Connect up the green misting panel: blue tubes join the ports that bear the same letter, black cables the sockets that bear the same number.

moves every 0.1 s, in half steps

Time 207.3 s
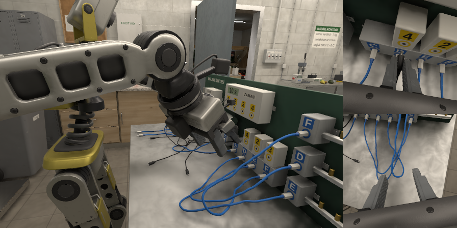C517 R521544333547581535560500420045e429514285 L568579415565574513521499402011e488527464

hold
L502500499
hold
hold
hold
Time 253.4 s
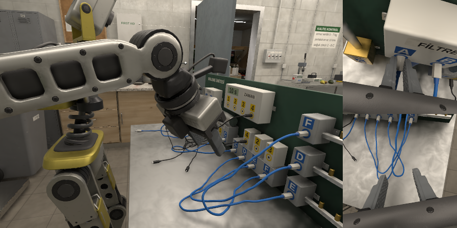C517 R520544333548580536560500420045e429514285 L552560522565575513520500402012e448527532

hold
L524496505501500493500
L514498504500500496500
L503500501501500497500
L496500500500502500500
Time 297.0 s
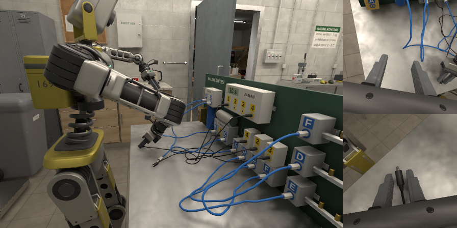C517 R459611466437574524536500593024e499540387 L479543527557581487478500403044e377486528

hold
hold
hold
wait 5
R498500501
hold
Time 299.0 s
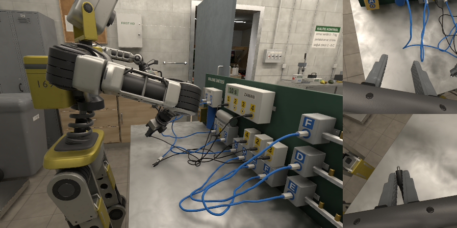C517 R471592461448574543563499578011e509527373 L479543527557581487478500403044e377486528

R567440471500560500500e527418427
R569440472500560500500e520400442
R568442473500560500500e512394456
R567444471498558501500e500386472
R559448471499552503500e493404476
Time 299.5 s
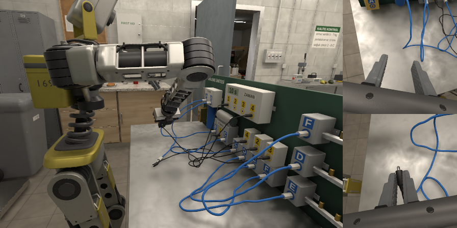C517 R489576453478574563594499534011e513501359 L479543527557581487478500403044e377485528

R553452472499548503500e493458451
R552454475499548503500e495510434
R564450471500554500500
R575446466500560500500
R581448465500564500500
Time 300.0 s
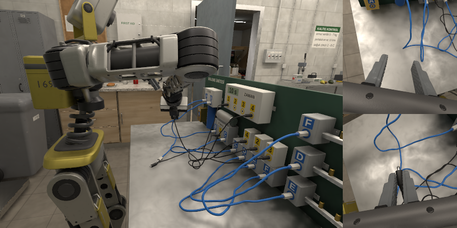C517 R506563445510574566599500486011e511498343 L479543527557581487478500403044e377486528

R584454466500564500500
R587462467500562500500e495498482
R591468466500562500500e497488495
R595472464500562500500e499490503
R594476463500562500500e501492506
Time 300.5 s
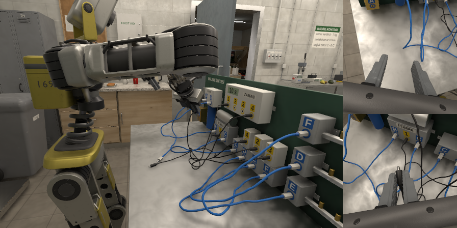C517 R530553436544574550575500434011e510497338 L479543527557581487478500403044e377486528

R593482461500562500500e503494514
R593484461500560500500e505492520
R589486463500558500500
R584488466500556500500
R574494476500544500500
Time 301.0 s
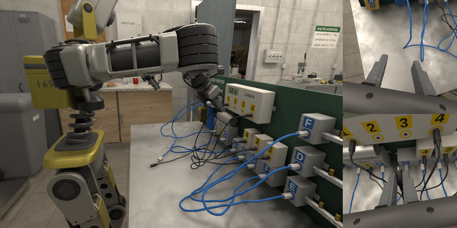C517 R554550427564574521531501405011e511496344 L479543527557581487478500403044e377486528

R567498487500530500500
R555504496500516500500
R545506502499506498500
R531504506
R519504505
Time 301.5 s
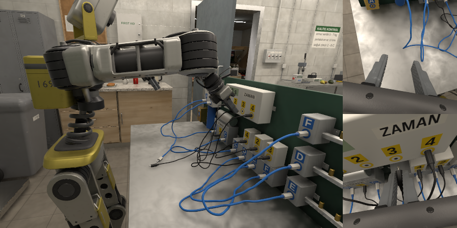C517 R566550427566574514521500402011e513498350 L479543527557581487478500403044e377486528

R508502502
hold
hold
hold
hold
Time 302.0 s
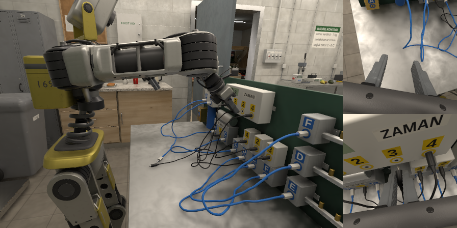C517 R567551427566574514521500402011e513498350 L479543527557581487478500403044e377486528

hold
hold
hold
R508500502
R515500505
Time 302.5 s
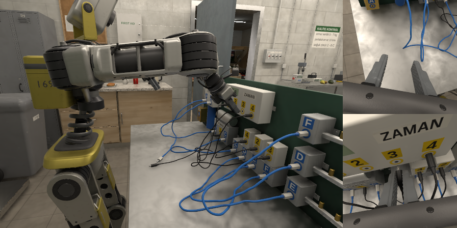C517 R568551427566574514521500402011e513498351 L479543527557581487478500403044e377486528

R517500509
R517500506
R515500503
R515498503e499492507
R515498503e500492509
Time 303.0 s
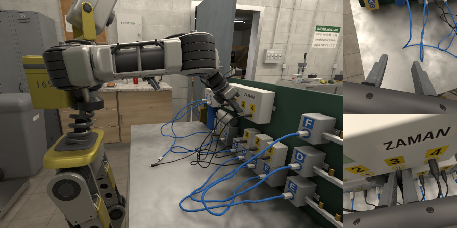C517 R571551428565575514521500402011e513498353 L479543527557581487478500403044e377486528

Re500496504
hold
hold
R515498503502500496500
R520498503
R524498502
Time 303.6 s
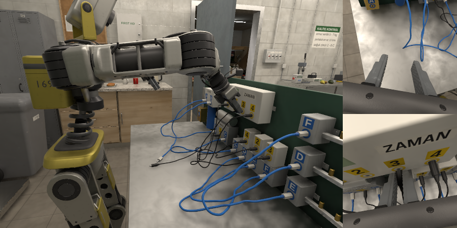C517 R571551428565575514521500402011e513498354 L479543527557581487478500403044e377486528

R528498500501502495500
R531498501
R530496499501502493500
hold
hold
R522498499501502495500
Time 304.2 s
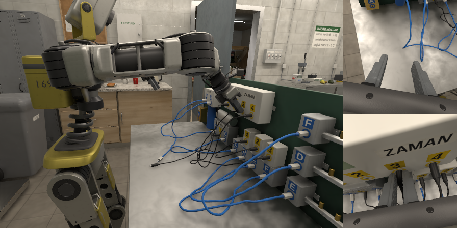C517 R572551428565575513520500402011e513498354 L478543527557581487478500403044e377486528

R513498499502502496500
R504498500502500499500
R498500501500500500500
R497500502500500500500
hold
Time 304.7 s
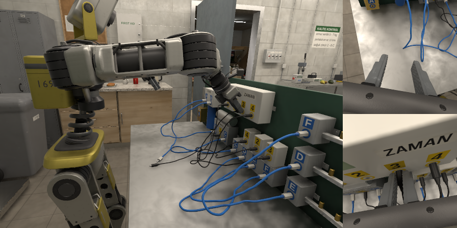C517 R572551428565575514520500402011e513498354 L479543527557581487478500403044e377486528

hold
R498500501500500500510 L502506487500508500500
R498500501500500500513 L502514471499518498500
L504524447499530498500
R499496498500500500507 L507534427499542498500
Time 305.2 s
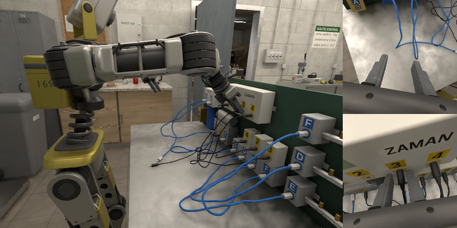C517 R572551429565575514520500402031e513498354 L480547519554581477462500407044e379488529

R491488496 L510540412499550498500
R483480494 L509544403498554497500
R471472485501498502500 L507546399498558497500
R460466470501496502500 L505546400499558498500
R454472448501494502500 L506546402497558499500
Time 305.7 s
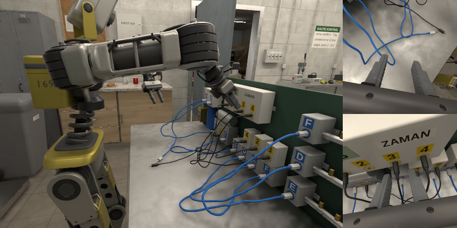C517 R565544424564575515522501403031e512495348 L482559493537579452421500439044e392497538

R451484426499492503504 L506546402496556498500
R449494407499488503500 L505546403497556499500
R448500396499486503500e450498384 L505546403497556499500
R447502390498484504500 L505546403497556499500
R447504390498484504503 L504546406497558499500e609572486
